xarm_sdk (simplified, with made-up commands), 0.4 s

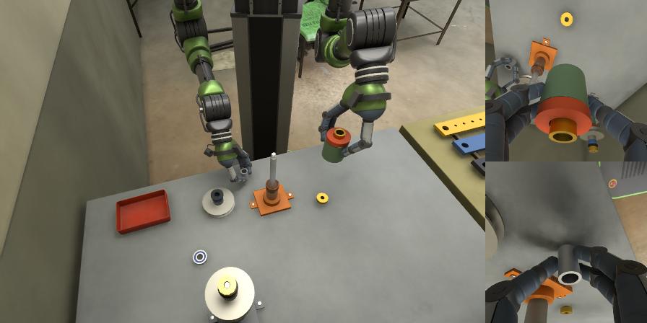R 426 -15 29, 4 40 -91, -99 11 0, 14, tips 0 -16 144, 12 16 146, -12 15 146. L 494 221 282, 24 -30 -92, 79 62 0, 40, tips 0 28 144, 12 -29 146, -12 -28 146. Base. Camera 951 104 776, -61 -14 -78, -15 99 -6
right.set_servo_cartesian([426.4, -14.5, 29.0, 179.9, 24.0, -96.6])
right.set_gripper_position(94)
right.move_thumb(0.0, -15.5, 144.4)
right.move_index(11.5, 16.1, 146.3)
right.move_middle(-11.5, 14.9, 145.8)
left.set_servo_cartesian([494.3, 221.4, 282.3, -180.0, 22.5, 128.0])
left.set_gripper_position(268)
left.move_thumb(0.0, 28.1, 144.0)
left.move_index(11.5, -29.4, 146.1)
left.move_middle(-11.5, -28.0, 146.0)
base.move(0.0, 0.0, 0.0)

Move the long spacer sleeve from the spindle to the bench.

right.set_servo_cartesian([426.5, -15.1, 23.1, 180.0, 24.0, -96.5])
right.set_gripper_position(2)
right.move_thumb(0.0, -7.1, 141.5)
right.move_index(11.5, 8.0, 143.3)
right.move_middle(-11.5, 8.9, 143.8)
left.set_servo_cartesian([494.0, 221.8, 283.6, -180.0, 22.5, 128.0])
left.set_gripper_position(169)
left.move_thumb(0.0, -5.3, 130.7)
left.move_index(11.5, 1.2, 134.3)
left.move_middle(-11.5, 1.6, 134.2)
base.move(-0.1, 0.0, 0.0)
